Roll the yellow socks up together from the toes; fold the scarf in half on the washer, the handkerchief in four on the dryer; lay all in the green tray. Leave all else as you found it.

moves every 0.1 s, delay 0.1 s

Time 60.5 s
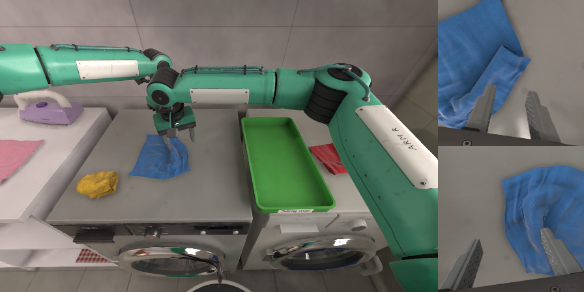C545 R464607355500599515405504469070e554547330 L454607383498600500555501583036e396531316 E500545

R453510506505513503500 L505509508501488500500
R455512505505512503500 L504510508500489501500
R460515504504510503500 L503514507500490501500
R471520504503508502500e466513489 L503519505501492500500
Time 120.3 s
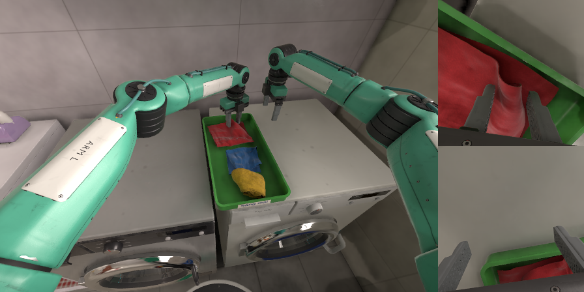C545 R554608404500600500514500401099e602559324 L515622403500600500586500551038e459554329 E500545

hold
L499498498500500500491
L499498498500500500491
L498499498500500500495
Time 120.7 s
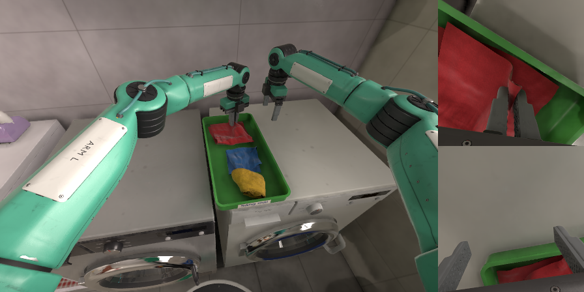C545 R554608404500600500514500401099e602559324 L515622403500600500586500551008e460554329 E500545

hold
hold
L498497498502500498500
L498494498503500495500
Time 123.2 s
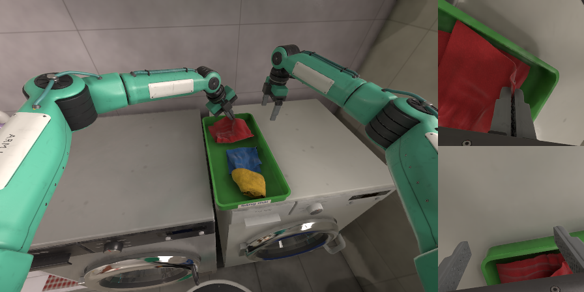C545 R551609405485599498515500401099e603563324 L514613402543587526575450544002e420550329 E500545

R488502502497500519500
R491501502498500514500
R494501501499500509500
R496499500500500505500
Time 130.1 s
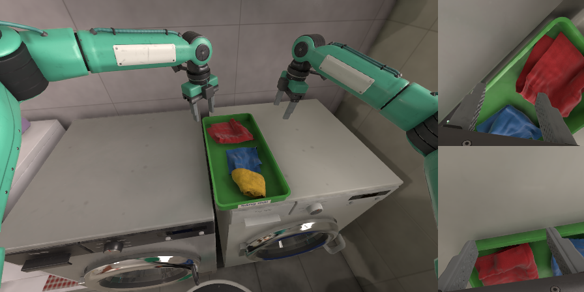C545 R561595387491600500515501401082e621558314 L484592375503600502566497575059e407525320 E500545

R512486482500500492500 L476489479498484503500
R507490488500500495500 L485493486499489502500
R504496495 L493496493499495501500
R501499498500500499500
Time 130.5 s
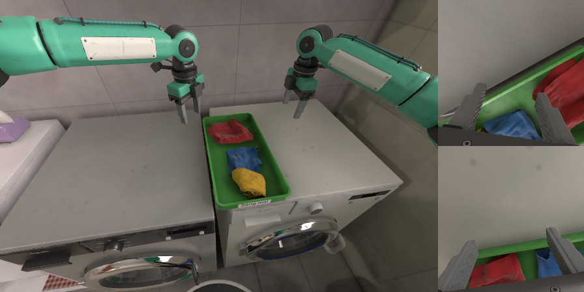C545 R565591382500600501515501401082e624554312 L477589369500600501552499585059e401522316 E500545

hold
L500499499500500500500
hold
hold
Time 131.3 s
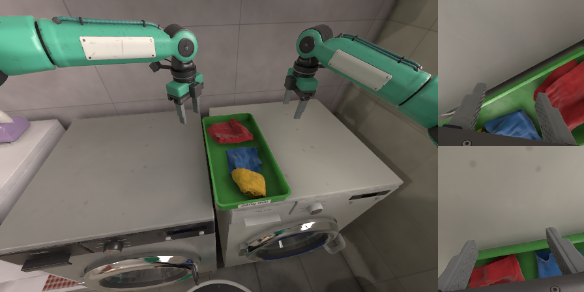C545 R565591382500600500515500401082e624554312 L477588369500600500552500585059e401522316 E500545

hold
hold
hold
hold
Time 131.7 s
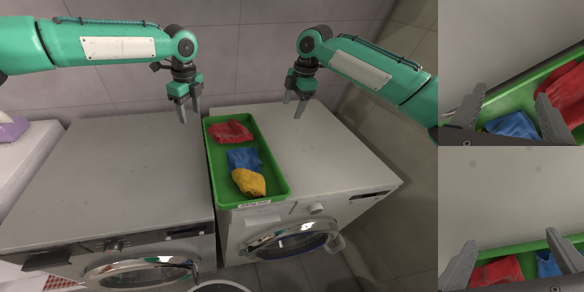C545 R565591382500600500515500401082e624554312 L477588369500600500552500585059e401522316 E500545

done
